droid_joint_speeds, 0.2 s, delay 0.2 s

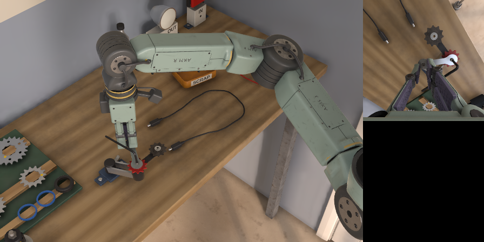R joints 45 105 -77 85 -76 104 -166, 769 -6 98, 0 0 -100, -49 87 0, 15. Torso joints 547. Camera 360 633 940, 27 -63 -72, -92 -39 0

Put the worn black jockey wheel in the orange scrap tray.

[0.07, 0.05, 0.08, 0.03, 0.07, -0.02, 0.30, 0.54, 0.000]
